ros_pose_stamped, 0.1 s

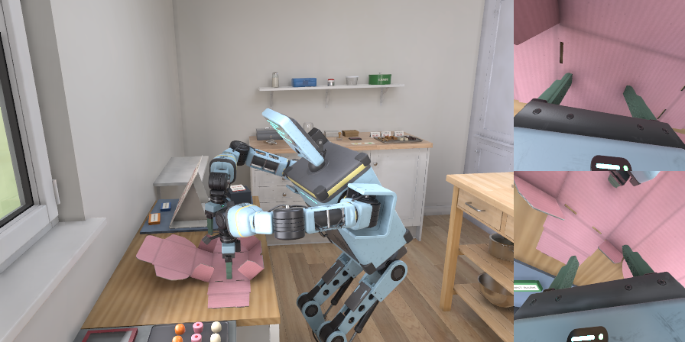R 538 -107 917, 5 -6 -100, 80 60 1, 80. L 534 59 815, 1 0 -100, -26 -97 0, 94. Base. Camera 821 1338 1567, -29 -92 -27, -95 31 -3
right_pose: {position: {x: 0.5379, y: -0.1069, z: 0.9169}, orientation: {x: 0.446, y: 0.894, z: -0.014, w: 0.038}}
right_gripper: {position: 0.0804}
left_pose: {position: {x: 0.5341, y: 0.0586, z: 0.8148}, orientation: {x: 0.991, y: -0.130, z: 0.007, w: 0.000}}
left_gripper: {position: 0.0944}
base: {forward: 0.0000, left: 0.0000, turn_left: 0.000}

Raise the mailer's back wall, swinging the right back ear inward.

right_pose: {position: {x: 0.5500, y: -0.1105, z: 0.9147}, orientation: {x: 0.555, y: 0.832, z: -0.012, w: 0.024}}
right_gripper: {position: 0.0906}
left_pose: {position: {x: 0.5342, y: 0.0606, z: 0.8001}, orientation: {x: 0.992, y: -0.127, z: 0.006, w: -0.009}}
left_gripper: {position: 0.0958}
